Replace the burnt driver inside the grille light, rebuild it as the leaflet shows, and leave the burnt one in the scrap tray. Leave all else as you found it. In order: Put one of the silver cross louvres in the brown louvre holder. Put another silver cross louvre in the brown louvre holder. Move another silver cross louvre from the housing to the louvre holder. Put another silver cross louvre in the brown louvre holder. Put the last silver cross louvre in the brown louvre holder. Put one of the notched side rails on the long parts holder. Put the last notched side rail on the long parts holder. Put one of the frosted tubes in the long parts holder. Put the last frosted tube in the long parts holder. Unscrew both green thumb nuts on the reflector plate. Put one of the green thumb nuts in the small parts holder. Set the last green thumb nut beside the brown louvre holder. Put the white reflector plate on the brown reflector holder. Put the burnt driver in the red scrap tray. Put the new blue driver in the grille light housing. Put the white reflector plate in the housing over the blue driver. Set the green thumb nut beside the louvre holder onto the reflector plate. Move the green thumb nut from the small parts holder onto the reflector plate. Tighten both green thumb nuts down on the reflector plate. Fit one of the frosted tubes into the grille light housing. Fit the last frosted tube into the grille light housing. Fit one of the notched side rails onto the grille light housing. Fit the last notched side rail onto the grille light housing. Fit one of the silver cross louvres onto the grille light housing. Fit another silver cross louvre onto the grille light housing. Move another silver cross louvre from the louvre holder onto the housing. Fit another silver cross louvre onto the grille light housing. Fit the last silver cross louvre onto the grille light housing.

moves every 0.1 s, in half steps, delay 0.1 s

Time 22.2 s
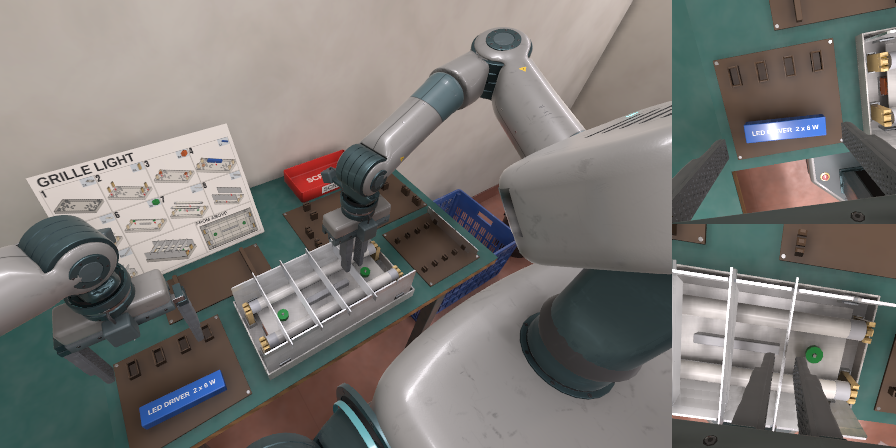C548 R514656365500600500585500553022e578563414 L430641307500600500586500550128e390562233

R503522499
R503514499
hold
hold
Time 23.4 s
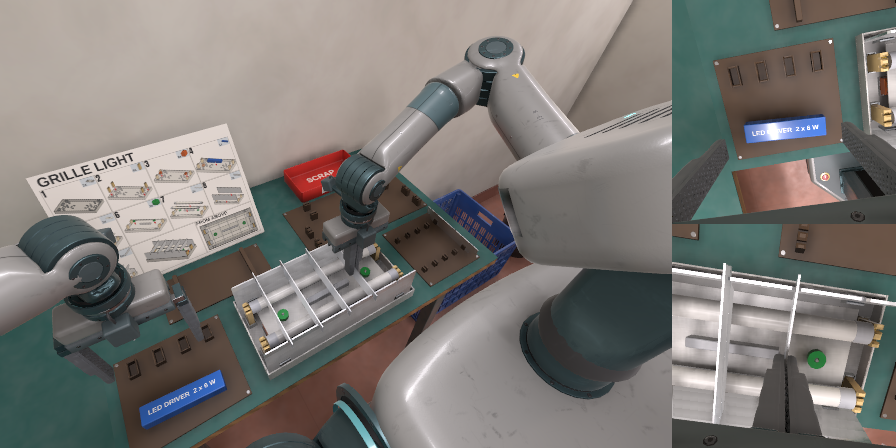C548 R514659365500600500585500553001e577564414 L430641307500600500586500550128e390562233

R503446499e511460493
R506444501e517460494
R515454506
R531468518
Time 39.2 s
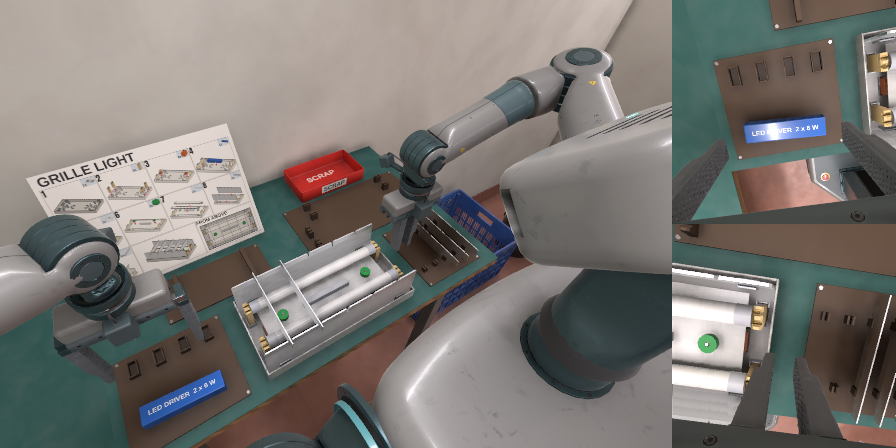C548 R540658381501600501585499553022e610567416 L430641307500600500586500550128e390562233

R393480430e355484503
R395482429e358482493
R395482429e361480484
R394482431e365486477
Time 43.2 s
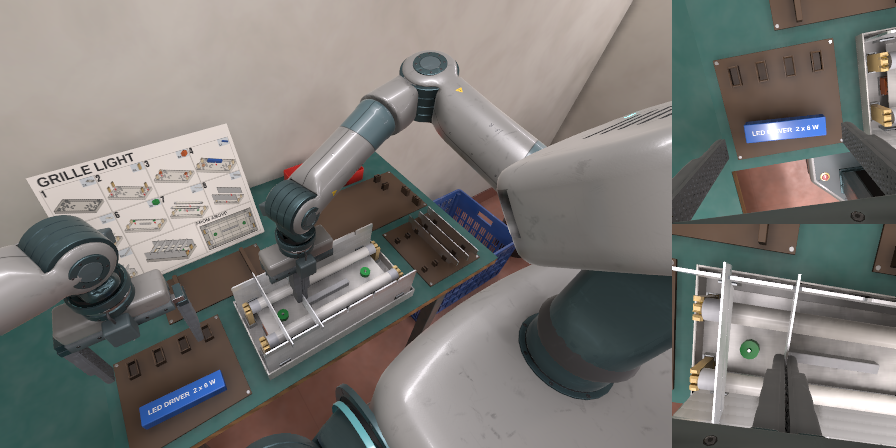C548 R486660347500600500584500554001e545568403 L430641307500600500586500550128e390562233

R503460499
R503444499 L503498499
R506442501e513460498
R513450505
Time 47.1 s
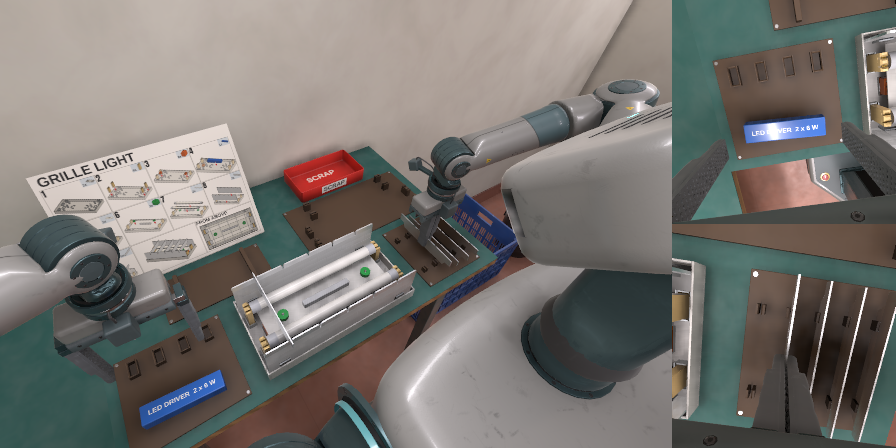C548 R563670395500600500585500553001e644579407 L430641307500600500586500550128e390562233

R500504500
R499510502
R500518500
R500522500
R501522498
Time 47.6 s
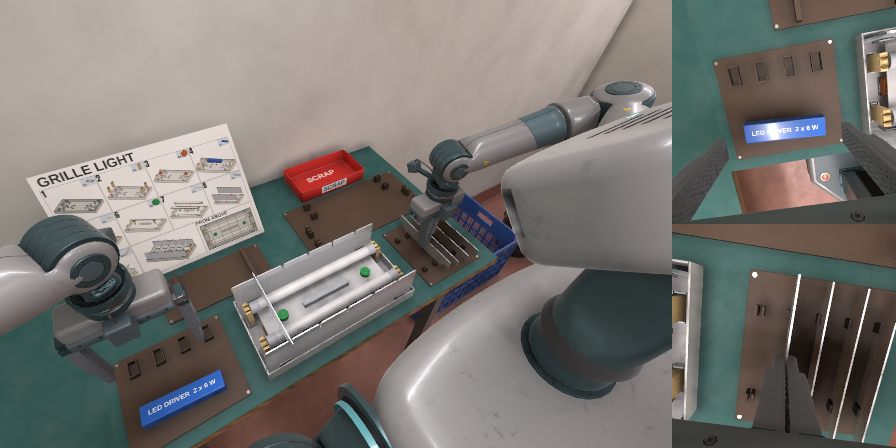C548 R563673395500600500585500553001e644581407 L430641307500600500586500550128e390562233

R501522498
R501516498
R501510498500500500521
R500504500
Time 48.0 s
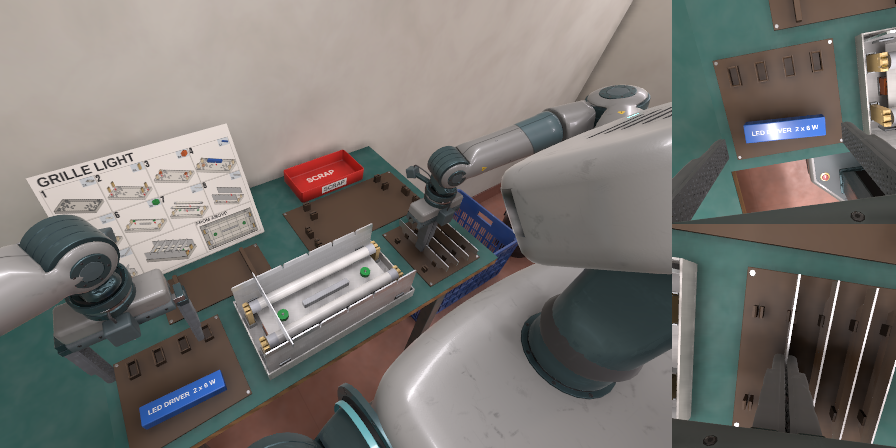C548 R563676396500600500585500553006e643582407 L430641307500600500586500550128e390562233

R501502498
hold
R501498498
R501486498
R503472499
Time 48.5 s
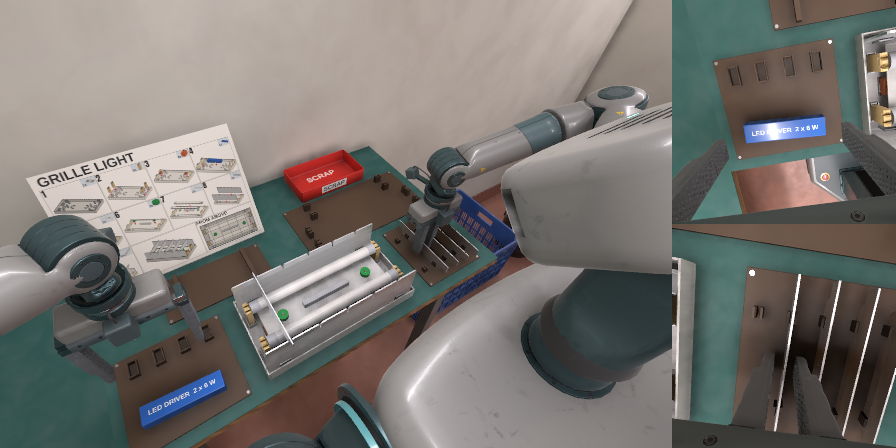C548 R563676395500600500585500553022e643583407 L430641307500600500586500550128e390562233

R503456499
R501446498e505470496
R492448493
R480456486
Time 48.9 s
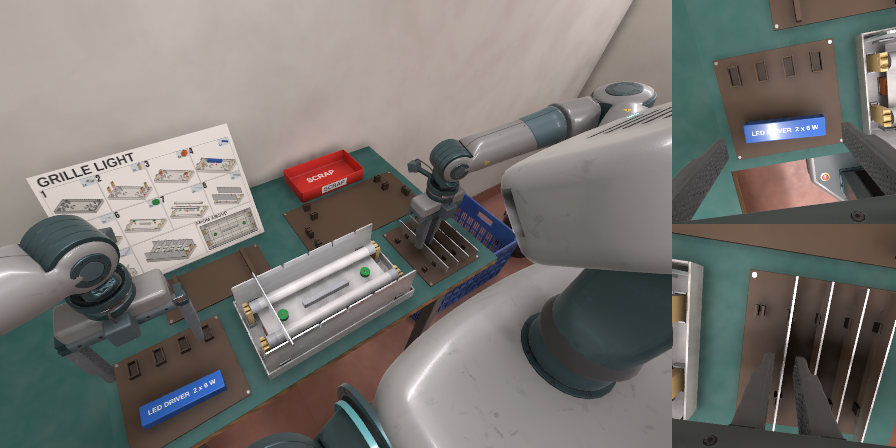C548 R563669395500600500585500553022e644578407 L430641307500600500586500550128e390562233

R460464474
R442470461
R422474447
R408478439e374476537
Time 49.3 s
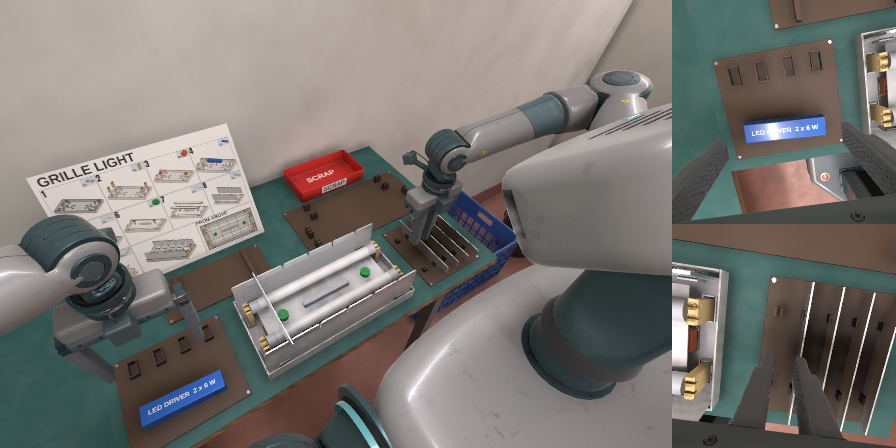C548 R556663391500600500585500553022e633575411 L430641307500600500586500550128e390562233

R400480434e361476535
R396480432e357476527
R396480432e357480518
R398482433
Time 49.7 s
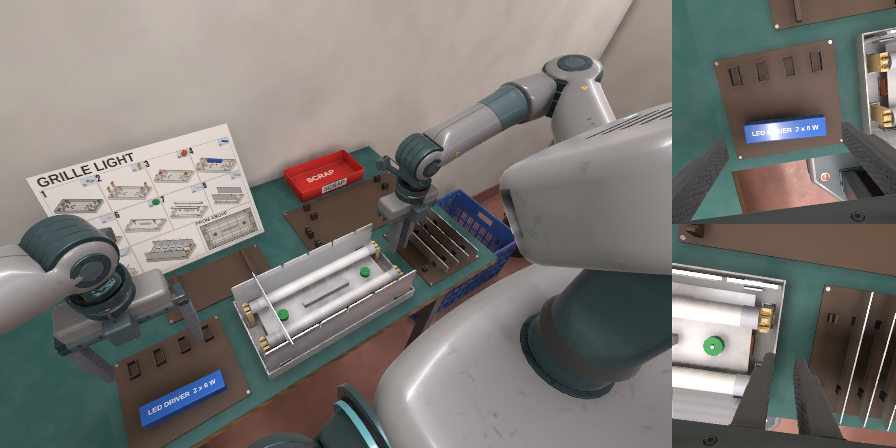C548 R538659380500600500585499553022e608570416 L430641307500600500586500550128e390562233

R399482431
R398482433
R399482431e363490485
R398484433e369490479
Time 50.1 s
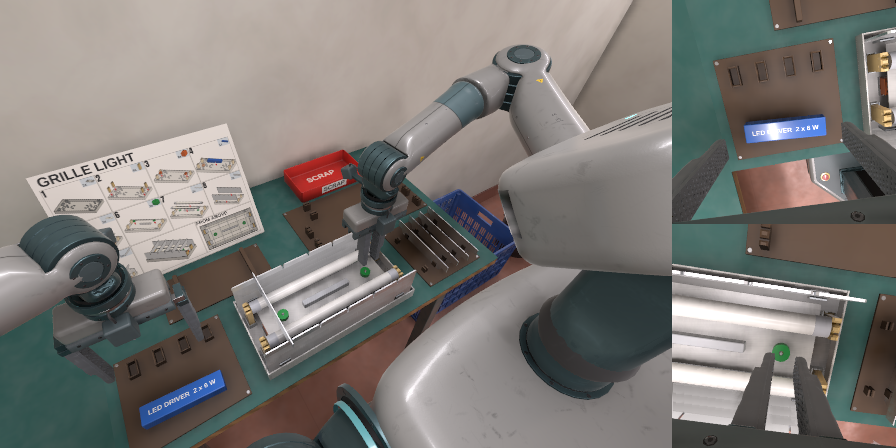C548 R519656368501600500585499553022e583568416 L430641307500600500586500550128e390562233

R398484433e373492472
R398486433e379494466
R400484434e383496459
R400486434e385494451
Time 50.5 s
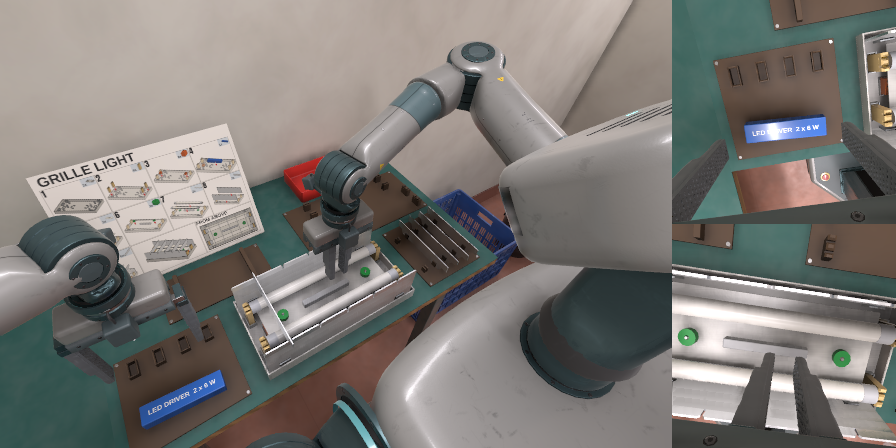C548 R501654357501600500585499553022e560566410 L430641307500600500586500550128e390562233

R401486432
R400488434
R408492439
R422494447
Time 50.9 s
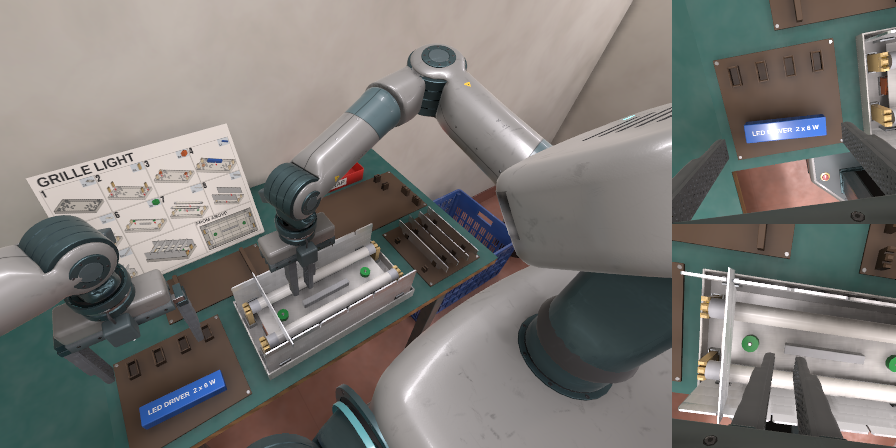C548 R482652345501600500585499553022e541566400 L430641307500600500586500550128e390562233

R444498460
R464498474
R482500487
hold
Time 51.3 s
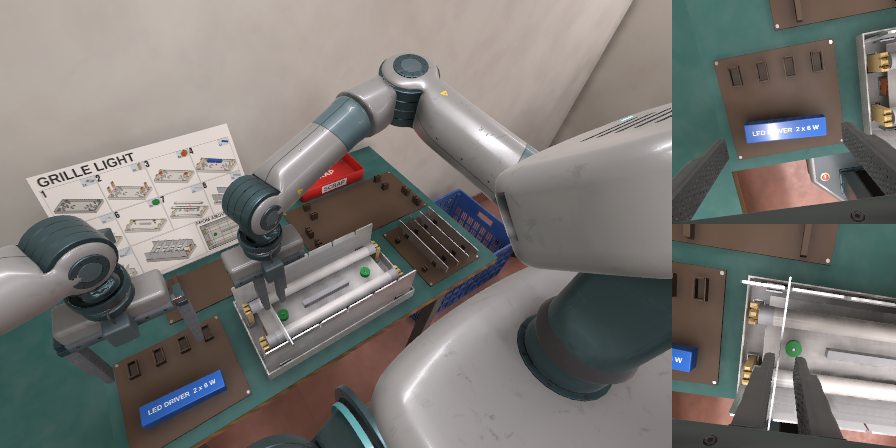C548 R472652339500600500585499553022e533567395 L430641307500600500586500550128e390562233

hold
hold
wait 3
R504498500
hold
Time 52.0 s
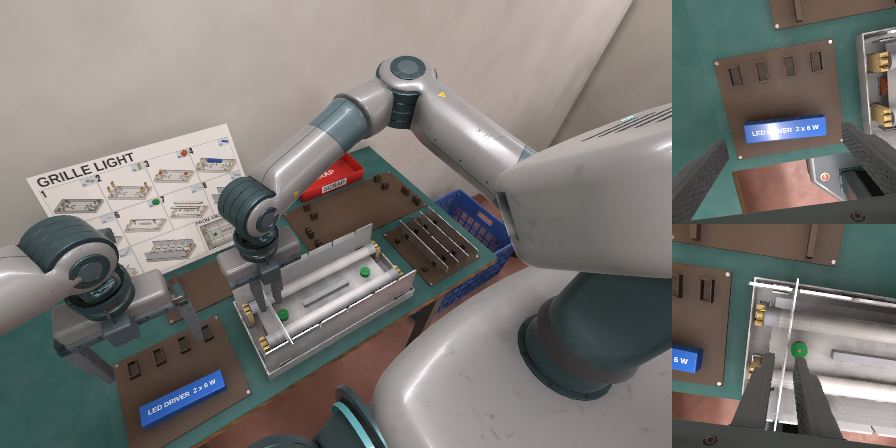C548 R472652338500600500585500553022e533567395 L430641307500600500586500550128e390562233

hold
hold
R503506499
R504514500
R505522499500498500500
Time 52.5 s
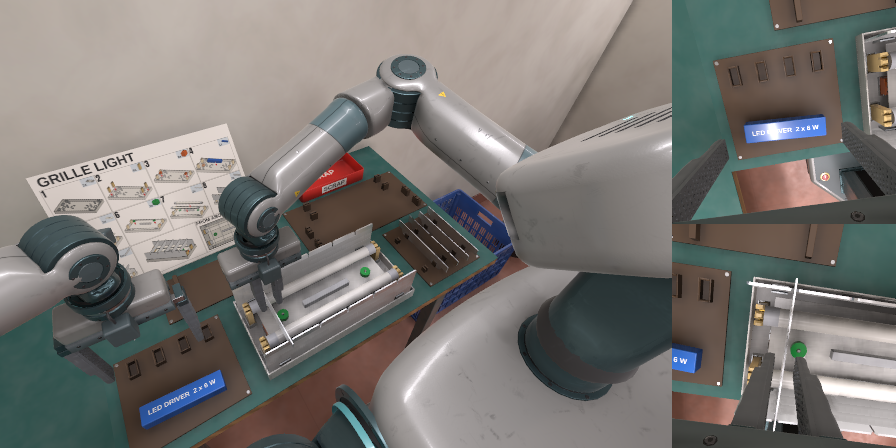C548 R472652338500600500585500553022e533568395 L430641307500600500586500550128e390562233

R503528499
R503530499
R503530499
R503522499
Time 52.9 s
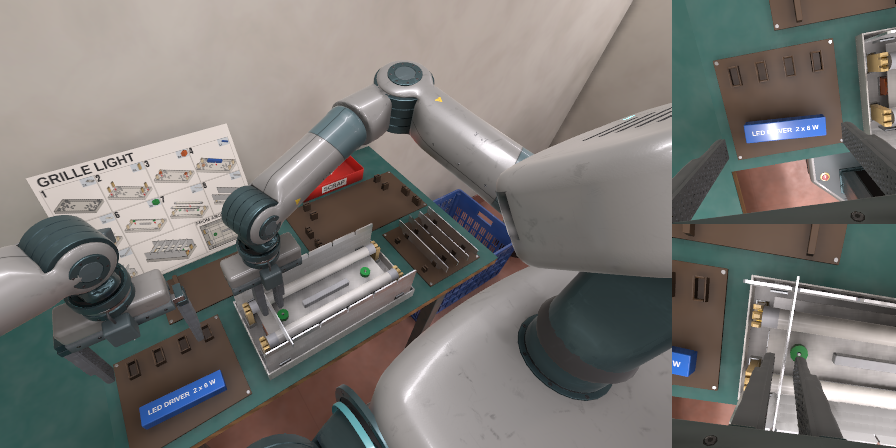C548 R472657338500600500584500554022e532571395 L430641307500600500586500550128e390562233

R503514499
hold
hold
hold
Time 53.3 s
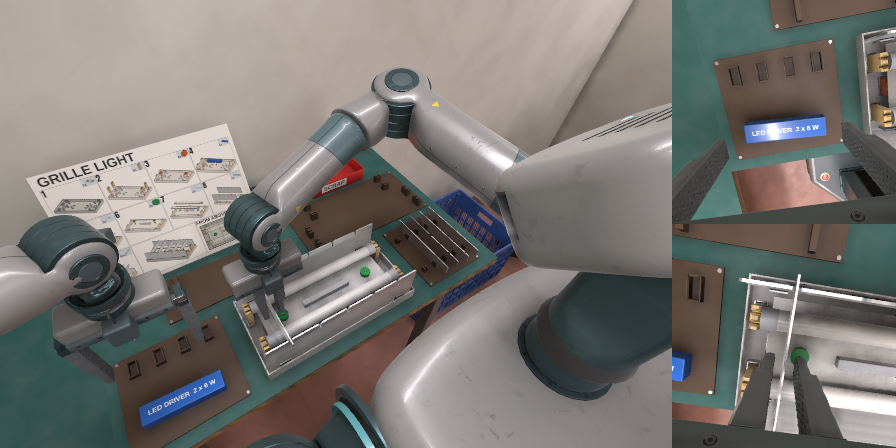C548 R472660338500600500584500554022e532573395 L430641307500600500586500550128e390562233

R503498499500500500478
hold
hold
hold
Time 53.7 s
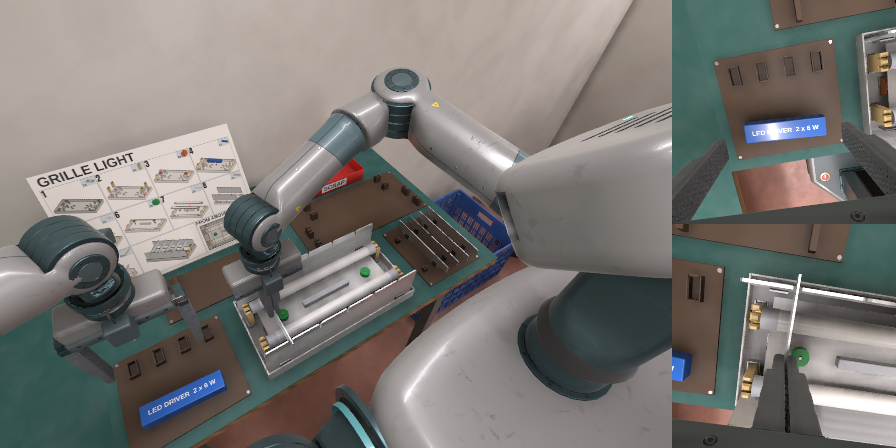C548 R472660338500600500584500554001e532573395 L430641307500600500586500550128e390562233

R503490499
R503476499e501482498
R503458499e502470497
R503444499500500500500
R508442502
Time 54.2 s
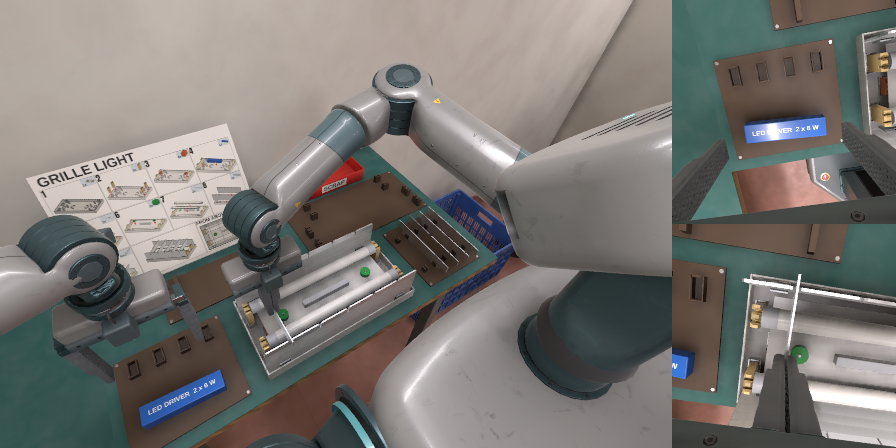C548 R472656338500600500584500554001e533568395 L430641307500600500586500550128e390562233

R514448508
R533462519
R552474530
R573480545
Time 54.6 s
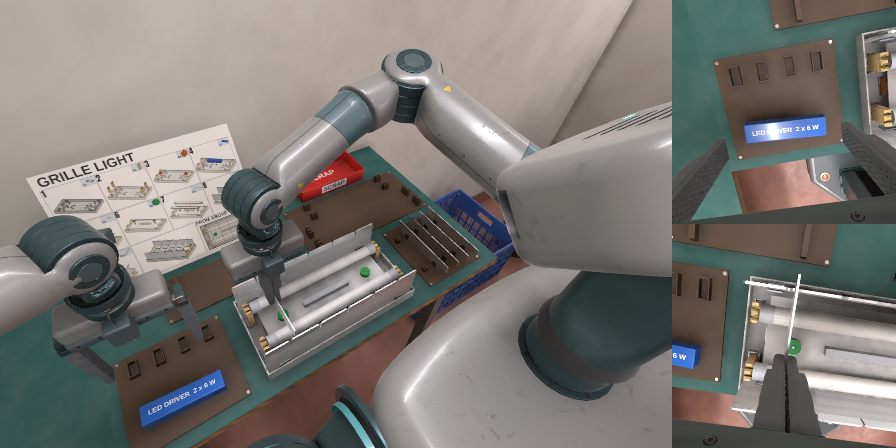C548 R475648340500600500584500554001e538564398 L430641307500600500586500550128e390562233

R592486556
R603490562e605492554
R608492565e612490550
R609494564
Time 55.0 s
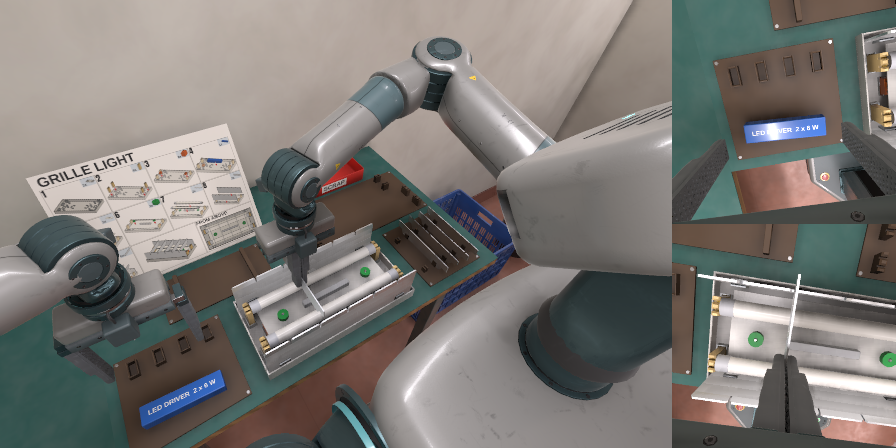C548 R491645350500600500584500554001e556562407 L430641307500600500586500550128e390562233

R609496564
R608496565
R609498566e633504530
R609500566e637504523
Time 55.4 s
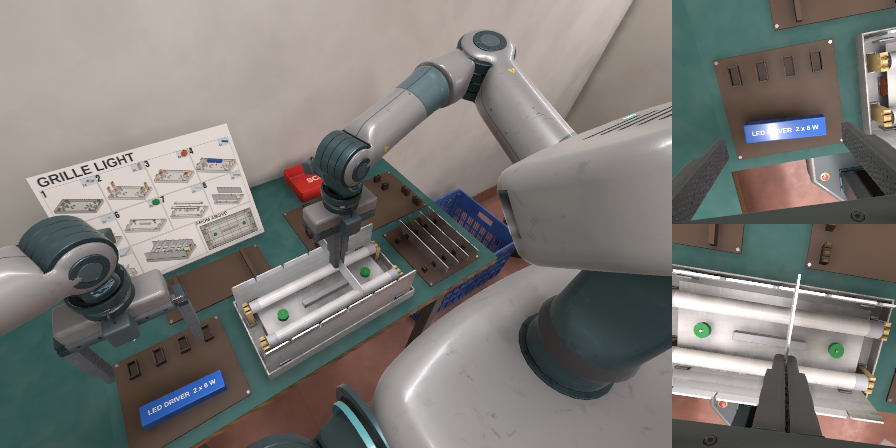C548 R510645362499600500584501554001e579562414 L430641307500600500586500550128e390562233

R609502566
R608506565
R608510565
R608518565e640526491
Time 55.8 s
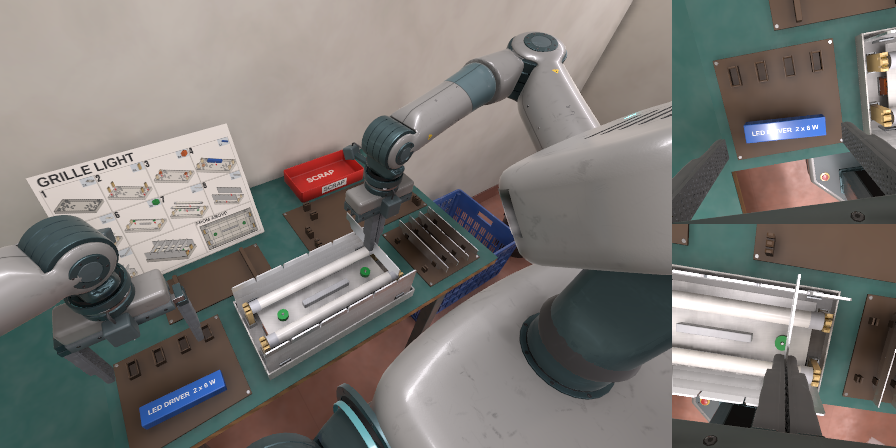C548 R529645374500600500584500554001e605565416 L430641307500600500586500550128e390562233

R608526565e642530483
R604542561e633536478
R593562555
R574576543
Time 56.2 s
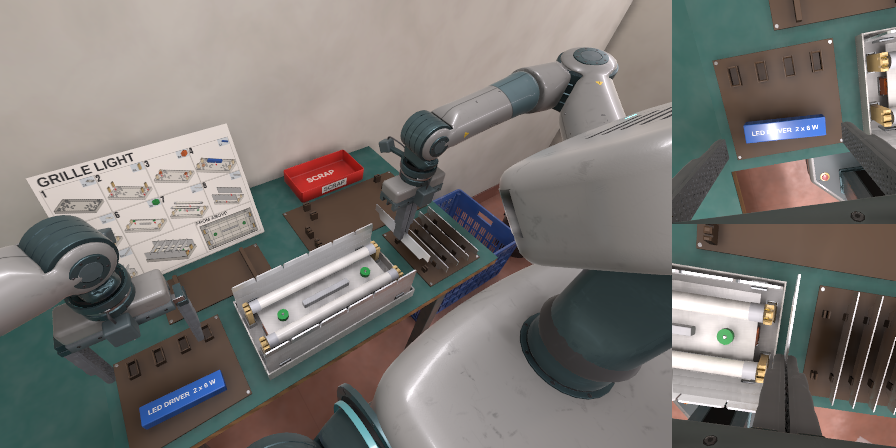C548 R547651385500600499584501554001e629571412 L430641307500600500586500550128e390562233

R552584530
R531578518
R516564509
R505544503
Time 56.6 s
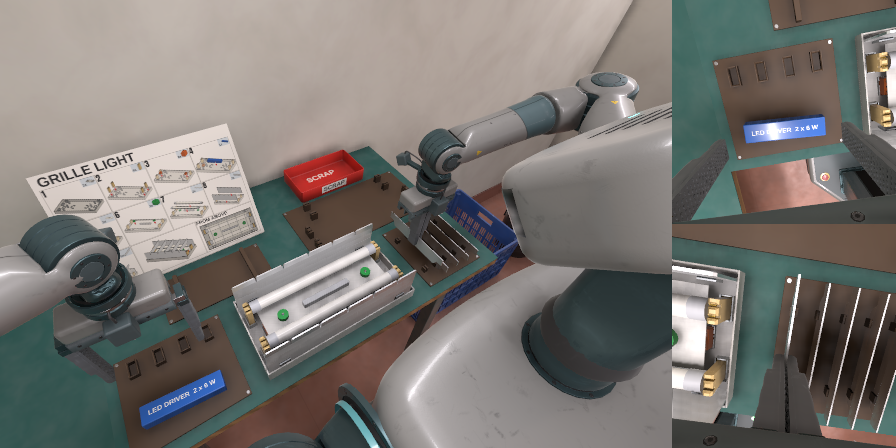C548 R556666391500600499584500554001e636580410 L430641307500600500586500550128e390562233

hold
hold
hold
hold
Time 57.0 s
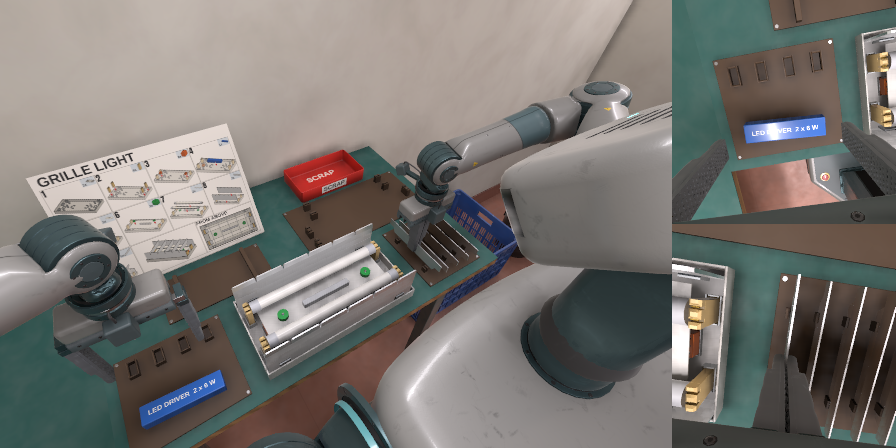C548 R556670391500600500584500554001e636582411 L430641307500600500586500550128e390562233

R501498498
hold
R499498497
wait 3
R501504498500502500500
R500512500
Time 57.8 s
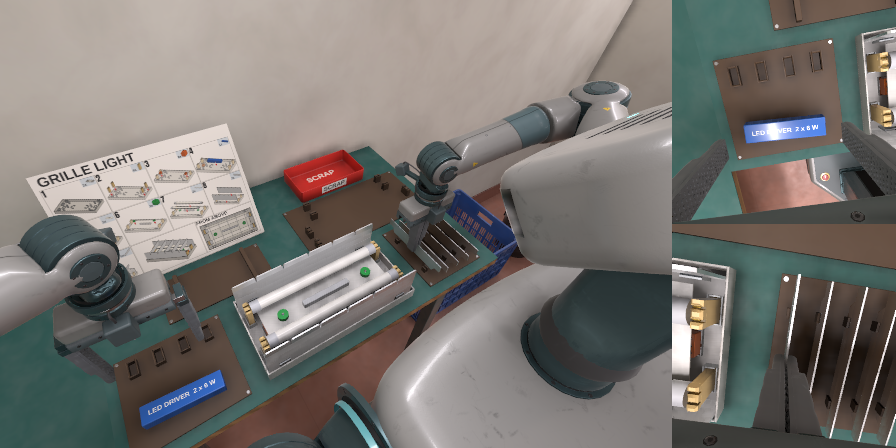C548 R556670390500600500585500553001e635582411 L430641307500600500586500550128e390562233

R502518501
R502522501e496506502
R503522499
R501522498
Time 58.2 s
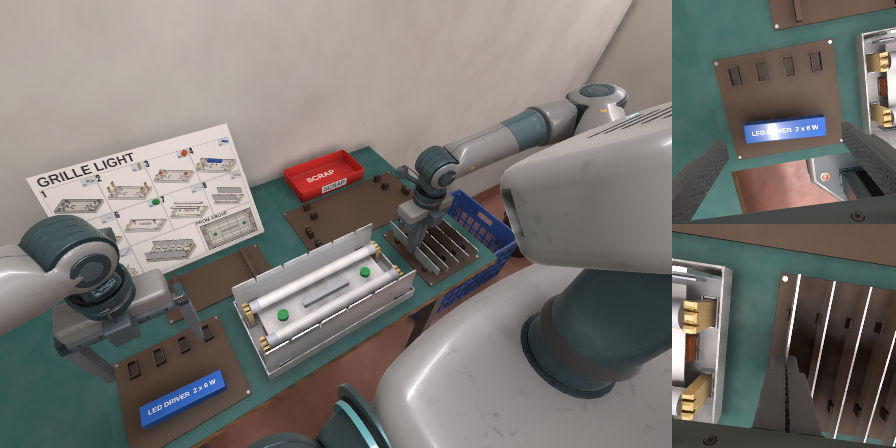C548 R556674391500600500585500553001e635584411 L430641307500600500586500550128e390562233

R501518498
R500512500502500501521
hold
hold
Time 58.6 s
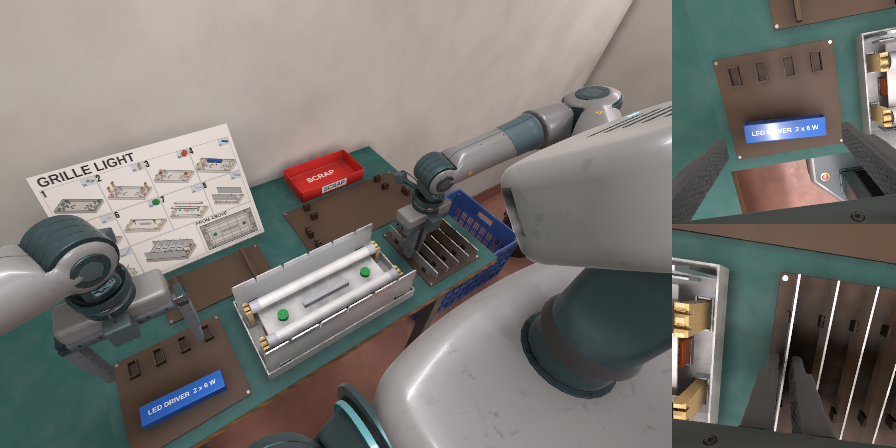C548 R556676391500600500585500553022e634585411 L430641307500600500586500550128e390562233

hold
R501496498
R501488498
R501474498
R503458499
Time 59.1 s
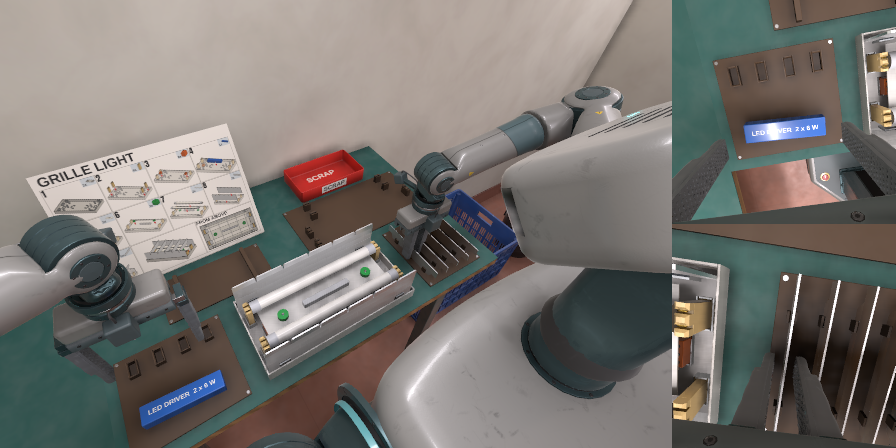C548 R556675391500600500585500553022e635584411 L430641307500600500586500550128e390562233

R501446498500502500500
R491442495500508500500
R477442491500516500500
R453446486500532500500e444466516
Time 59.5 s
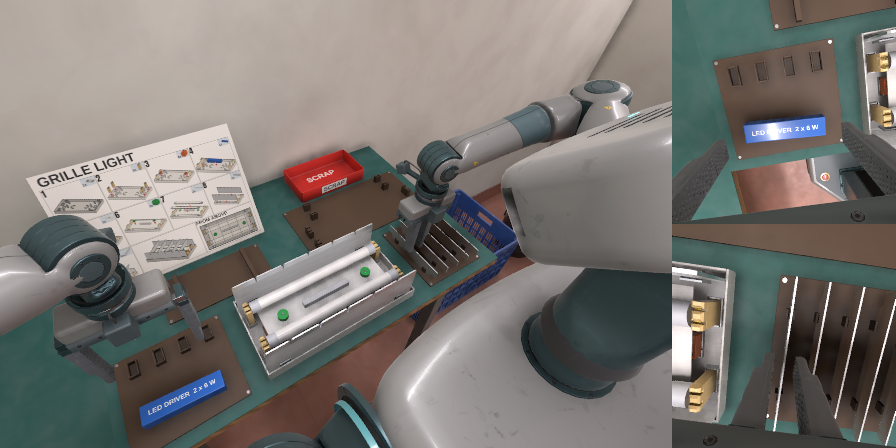C548 R555666390500600501586500551022e634580411 L430641307500600500586500550128e390562233

R428450481498548499500e414464524
R402454473498566499500e386466528
R385456467500578500500e368472527
R378462463500584500500e361472520
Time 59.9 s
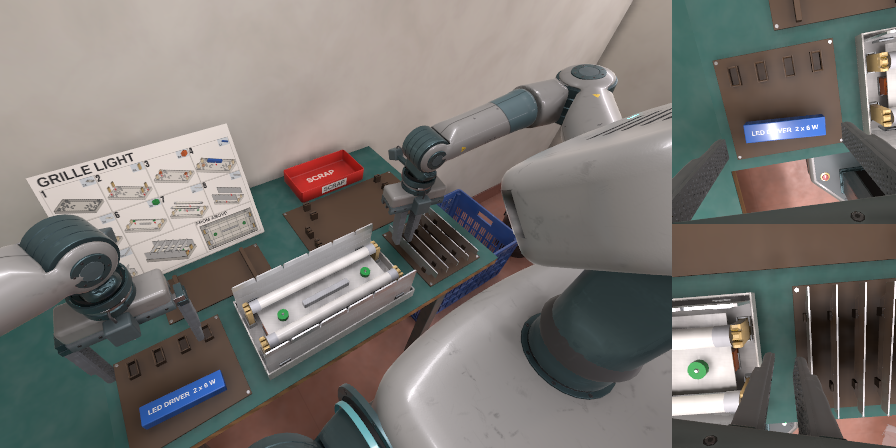C548 R541658387501600500598499522022e616574415 L430641307500600500586500550128e390562233

R373466463499586502500e355476510
R372476465501586503500e357482502
R374484466501588503500e360488494
R374494466501588503500e364492487
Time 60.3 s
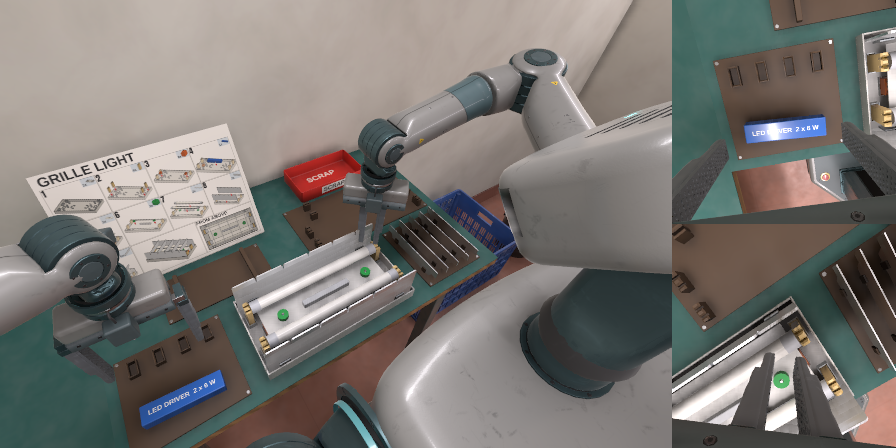C548 R519653381501600500595499470022e591569417 L430641307500600500586500550128e390562233

R377496465499586502500e368496480
R387500467499578502500e381500477
R403500471501568503500e400504476
R431502480501550503500e431502480
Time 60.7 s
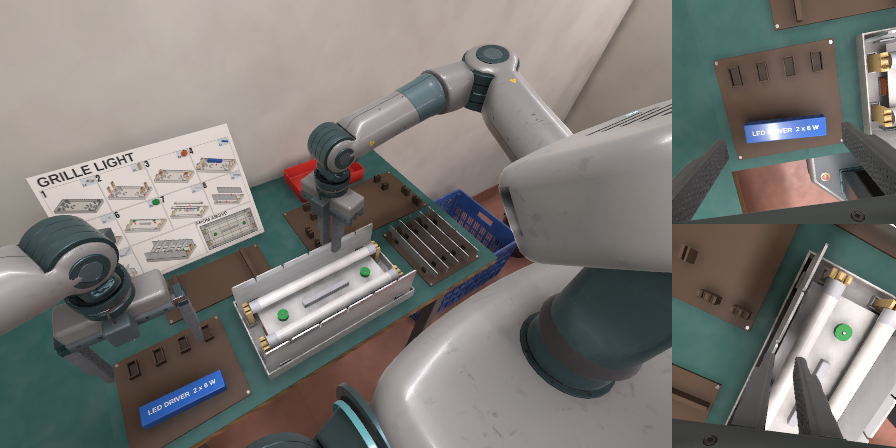C548 R497652375501600500569499427022e569569413 L430641307500600500586500550128e390562233

R454502487501534503500
R478500494
hold
hold
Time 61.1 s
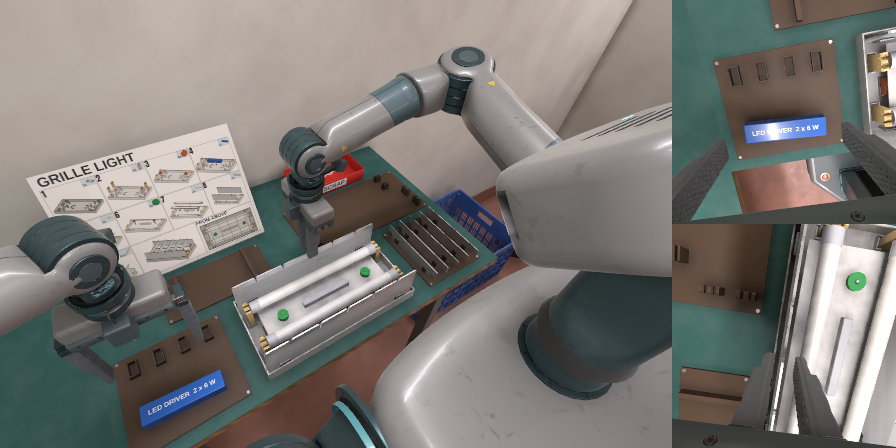C548 R489653373500600500553500415022e563568411 L430641307500600500586500550128e390562233

hold
R503498499500500500500
hold
R503504499
R504514500
R506524501
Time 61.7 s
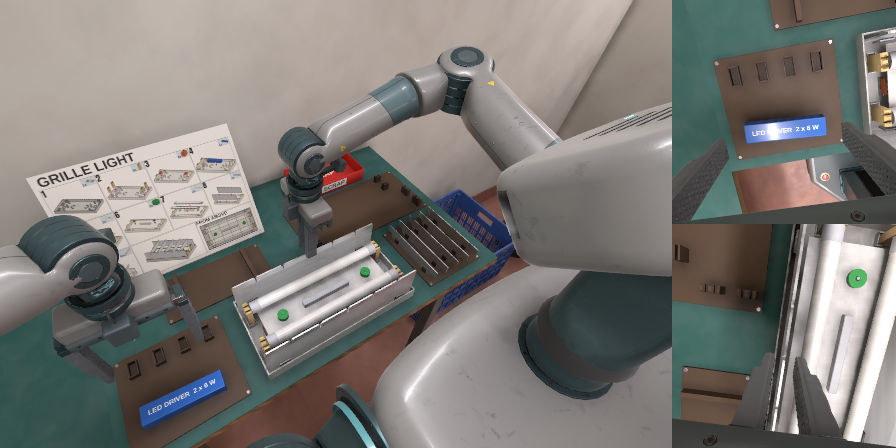C548 R489653373500600500553500415022e563569411 L430641307500600500586500550128e390562233

R504530500
R503536499
R503538499
R503532499
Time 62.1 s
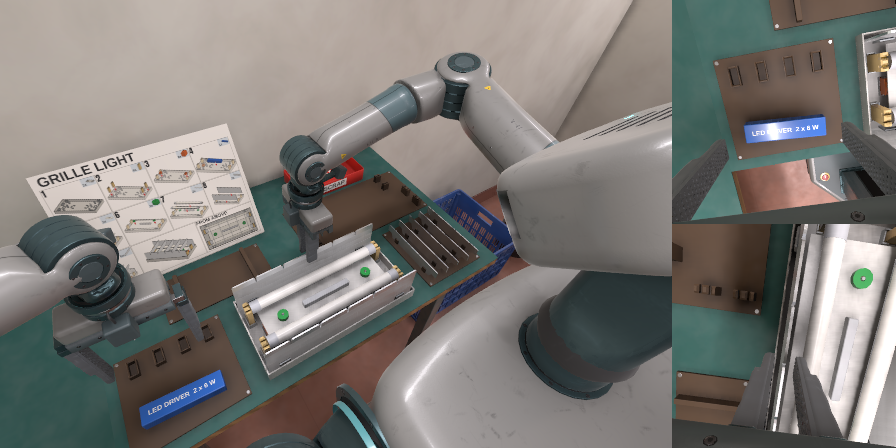C548 R489659373500600500553500415022e562573411 L430641307500600500586500550128e390562233

R503520499
R503510499
hold
hold
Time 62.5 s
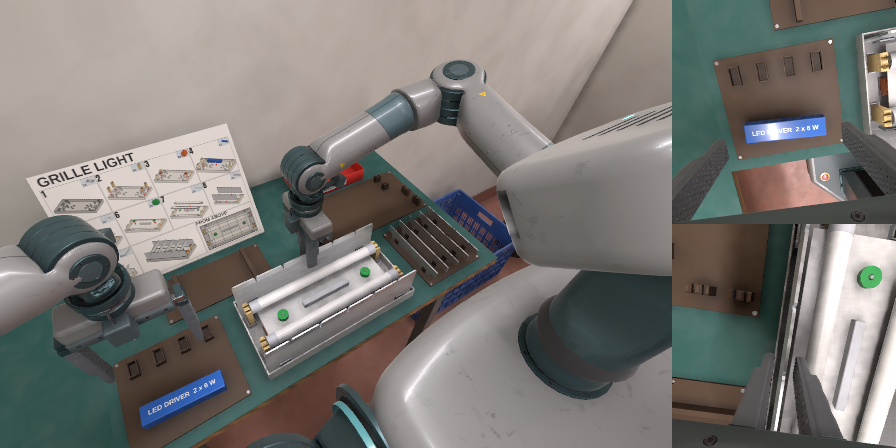C548 R489663373500600500553500415022e562575412 L430641307500600500586500550128e390562233

hold
R503498499500500500478
hold
hold
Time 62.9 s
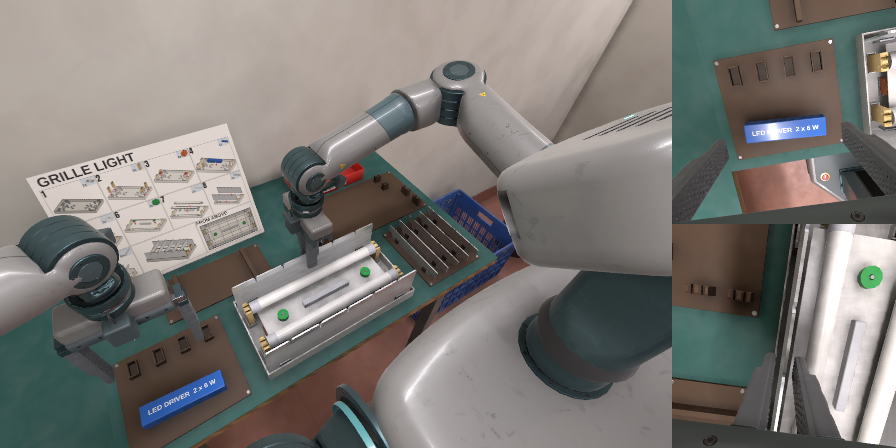C548 R489663373500600500553500415002e562575412 L430641307500600500586500550128e390562233

hold
R503490499
R503478499
R503462499
R501448498
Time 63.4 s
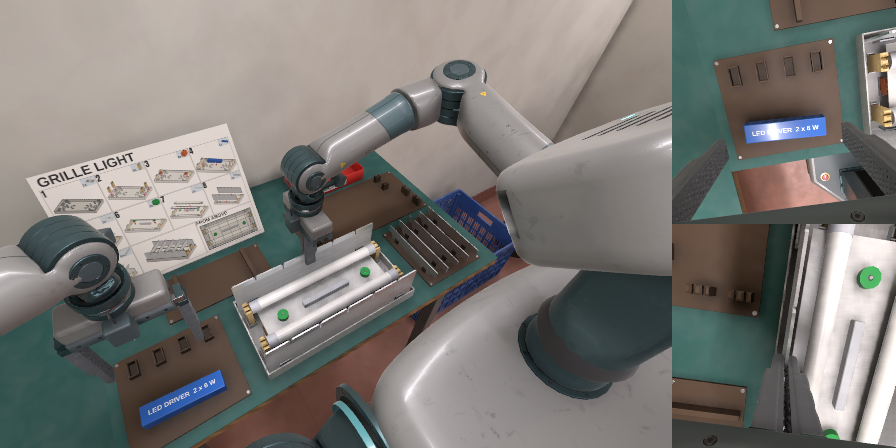C548 R489661373500600500553500415003e563573412 L430641307500600500586500550128e390562233

R504446505
R507454516
R512468535
R519480558
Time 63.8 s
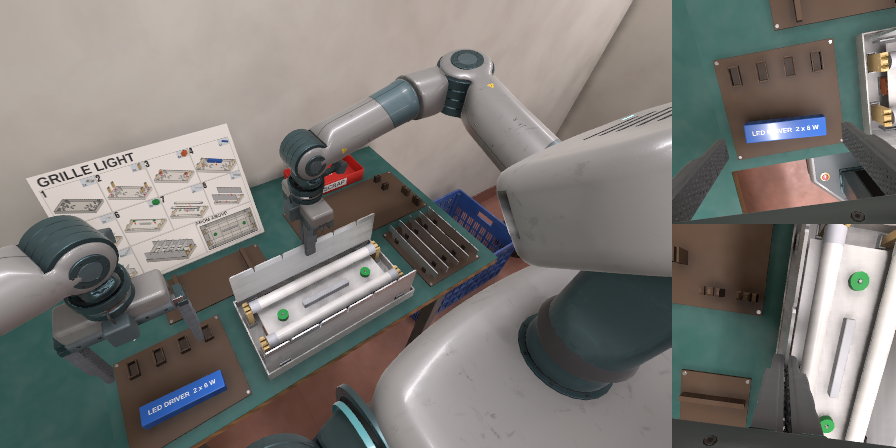C548 R490653375500600500553500415003e565569412 L430641307500600500586500550128e390562233

R528488583
R533494605e564502517
R538498617e567504516
R539500623
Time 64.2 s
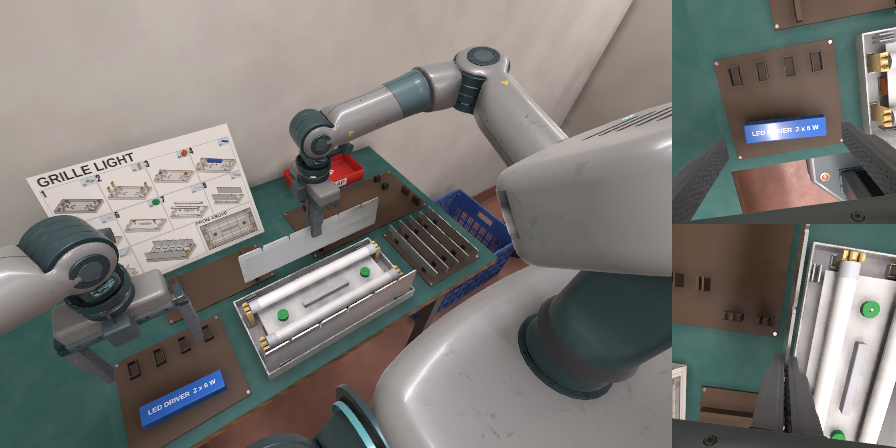C548 R494651390500600500553499415003e576569415 L430641307500600500586500550128e390562233

R541502624
R541502624
R541504624
R539504623
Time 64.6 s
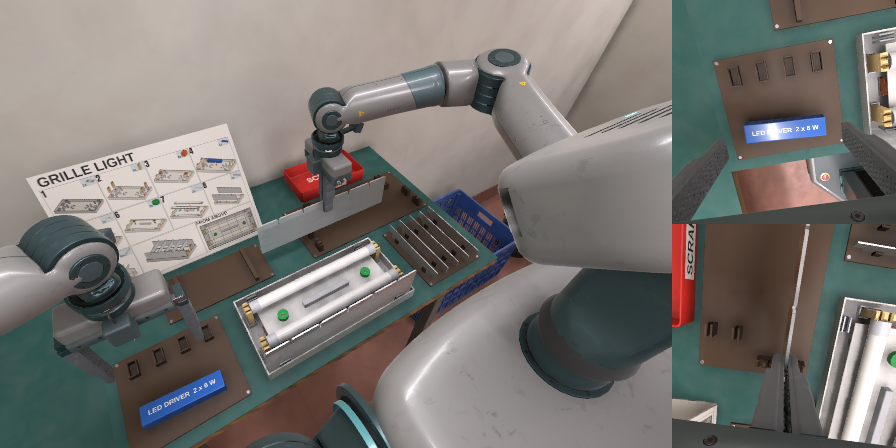C548 R501652412500600499553499415003e586572416 L430641307500600500586500550128e390562233

R538504624
R538502624
R538502617
R536504605
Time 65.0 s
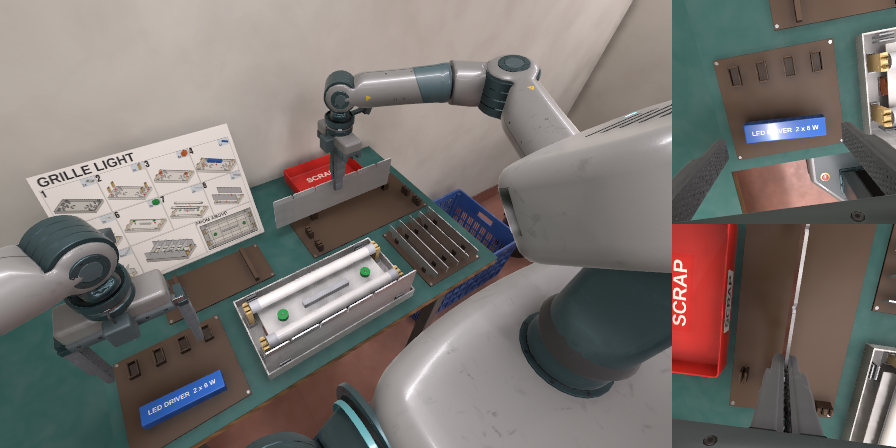C548 R507653434500600499553499415003e590575417 L430641307500600500586500550128e390562233

R528502583
R519500558
R512498535
hold
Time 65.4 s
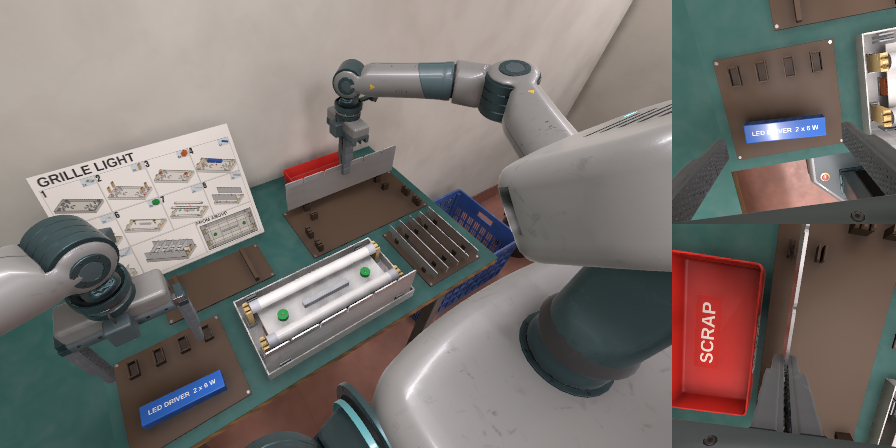C548 R512653448500600499553499415003e591576417 L430641307500600500586500550128e390562233

hold
hold
hold
R501504498e494498499
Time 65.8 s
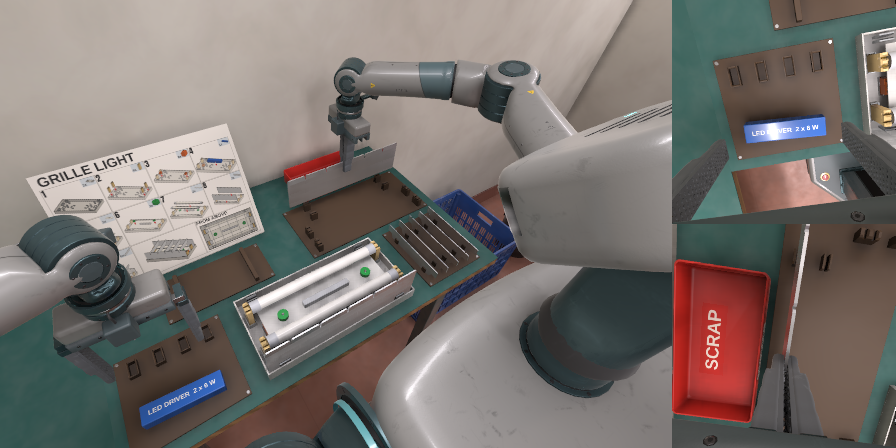C548 R512654450500600500553500415003e591576417 L430641307500600500586500550128e390562233

R501510498
R501516498
R501520498
R501524498
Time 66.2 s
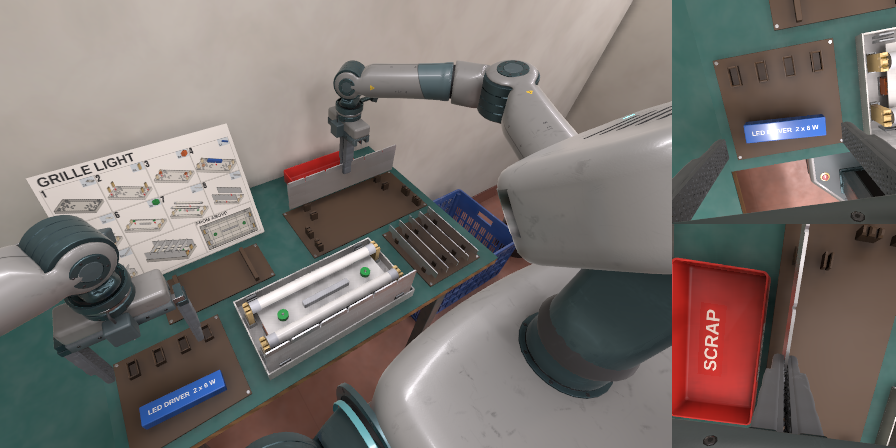C548 R512656449500600500553500415003e590577417 L430641307500600500586500550128e390562233

R501524498
R503524499
R503522499
R503516499
